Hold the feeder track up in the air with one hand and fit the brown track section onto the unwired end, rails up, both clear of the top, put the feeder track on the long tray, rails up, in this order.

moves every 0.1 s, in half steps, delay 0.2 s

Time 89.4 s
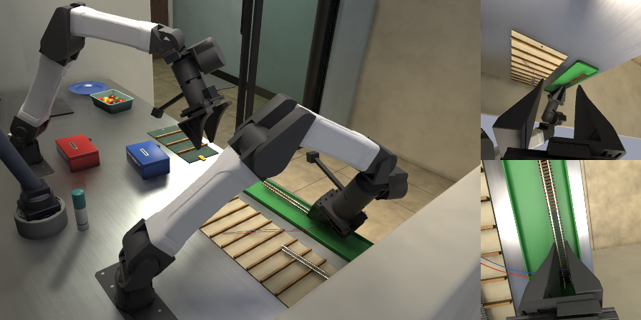C529 R551641442479592532565489575015 L487610468547582467549507587052

hold
hold
hold
hold
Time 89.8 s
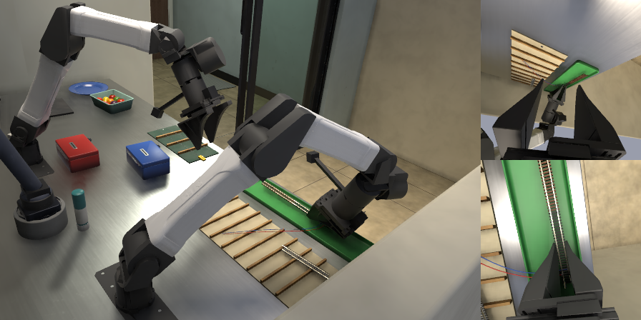C529 R551641442479592532565489575015 L487610468547582467549507587052

hold
hold
hold
hold
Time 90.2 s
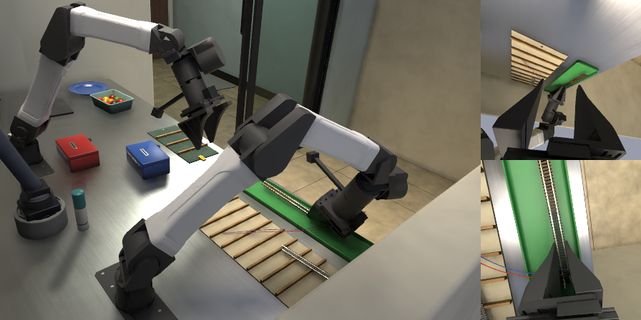C529 R551641442479592532565489575015 L487610468547582467549507587052

hold
hold
hold
R501516494492498499510
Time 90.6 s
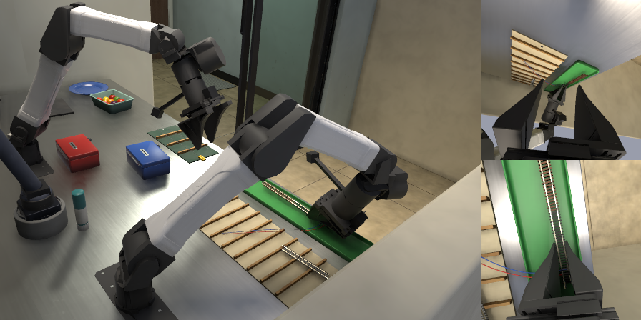C529 R551641442479592532565489575015 L487610468547582467549507587052

hold
hold
R501506490
R501494490
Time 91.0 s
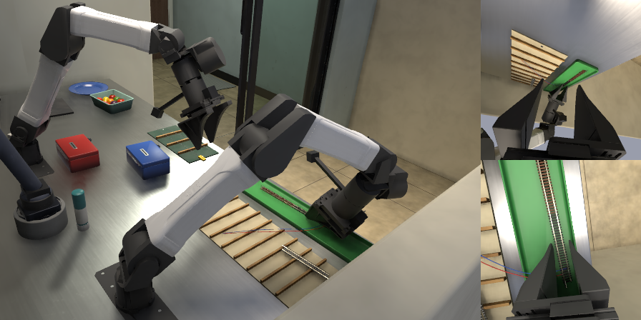C529 R551641442478592532565489575025 L487610468547582467549507587052

R499474490
R495452491496500497506
R489430488498500498500
R484422486
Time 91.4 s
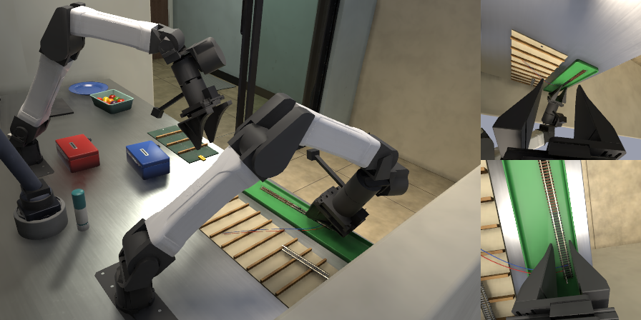C529 R550636441478593530565491575031 L487610468547582467549507587052

R482432483
R482450483
R489472488
R495488493
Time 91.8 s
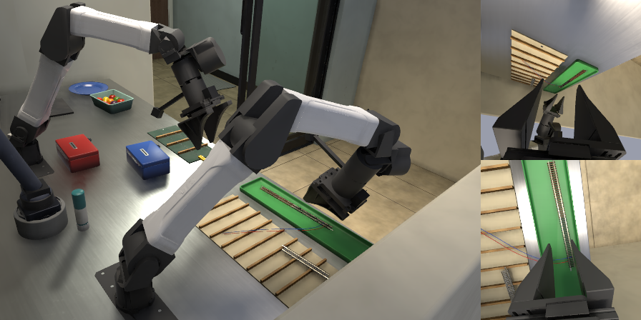C529 R547623439479593530565491575031 L487610468547582467549507587052

hold
hold
hold
hold
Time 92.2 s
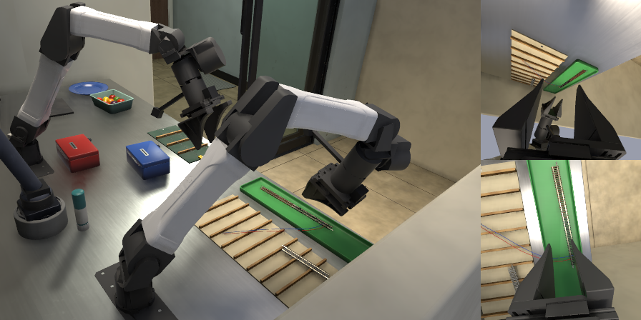C529 R547623439479593530565491575031 L487610468547582467549507587052

hold
hold
hold
hold
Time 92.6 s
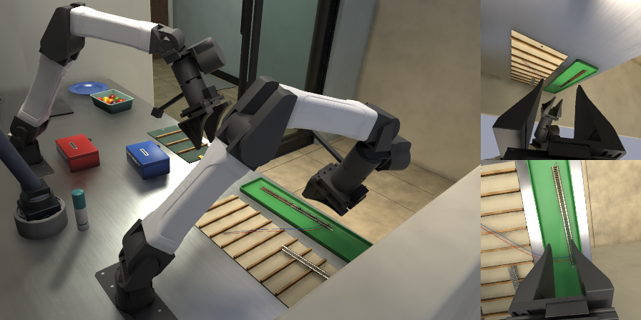C529 R547623439479593530565491575031 L487610468547582467549507587052

hold
hold
hold
hold
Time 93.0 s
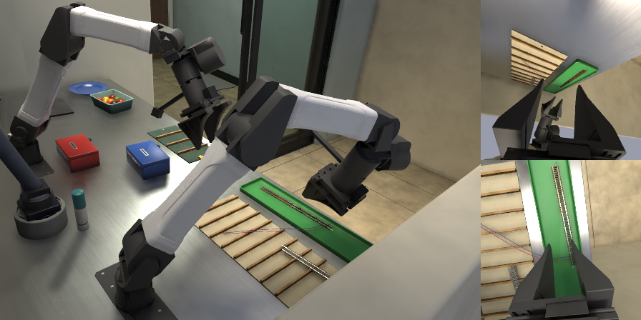C529 R547623439479593530565491575031 L487610468547582467549507587052

hold
hold
hold
hold
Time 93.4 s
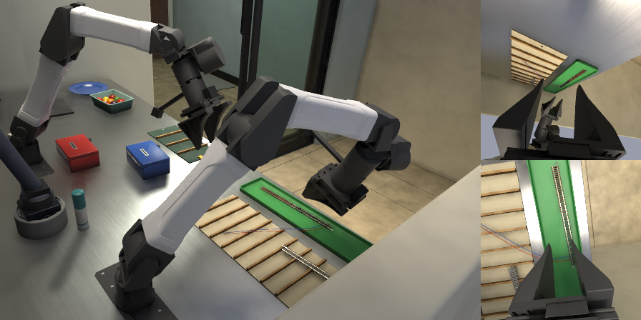C529 R547623439479593530565491575031 L487610468547582467549507587052

hold
hold
R501498496
hold
hold
R501498496
done
